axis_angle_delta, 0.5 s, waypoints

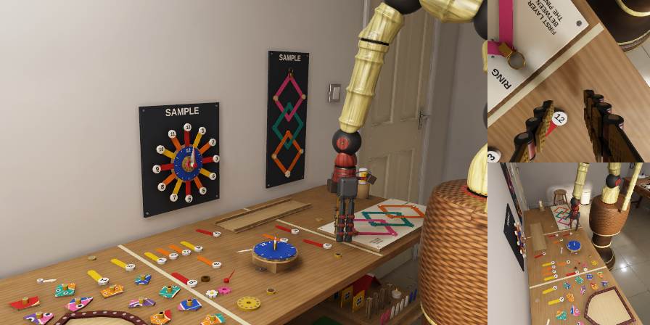R 413 126 58, 1 -1 -100, -85 53 -2, 42. Base. Camera -344 1097 527, 77 -60 -21, -62 -79 1

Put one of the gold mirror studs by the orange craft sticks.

position: -1.6 5.5 -1.3; rotation: 0.13 0.04 -0.99 7.6
base: 0.0 0.0 0.0
